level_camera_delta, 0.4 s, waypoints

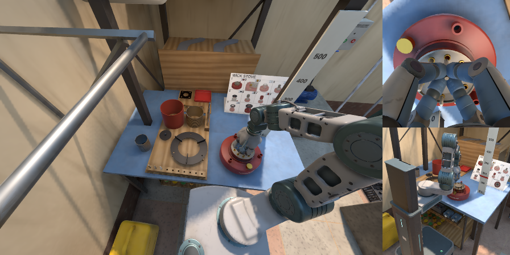R 269 624 334, 0 100 0, -12 0 99, 3, tips 0 -10 157, 11 0 157, 0 11 158, -11 0 157. Base. Head 7 53. Camera 794, 0 79 61, 100 0 0

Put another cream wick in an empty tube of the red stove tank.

R499505500500500500497t500508496i488500493m500487493r512500494
